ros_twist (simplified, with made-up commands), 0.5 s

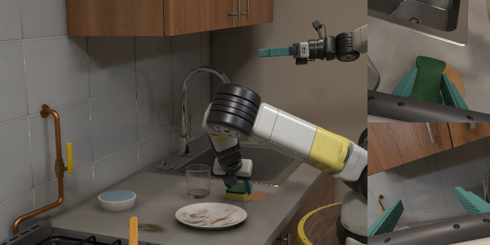R 485 -274 433, 98 19 -7, 18 -98 -8, 110. L 506 -98 27, 6 -70 -71, -100 -9 0, 49. Camera -91 1645 603, 40 -89 -19, -91 -41 -2

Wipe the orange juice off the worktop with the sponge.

right_twist: {linear: {x: 0.000, y: 0.000, z: 0.000}, angular: {x: 0.00, y: 0.00, z: 0.00}}
right_gripper: {position: 0.110}
left_twist: {linear: {x: -0.102, y: -0.009, z: -0.004}, angular: {x: 0.00, y: 0.00, z: 0.00}}
left_gripper: {position: 0.046}
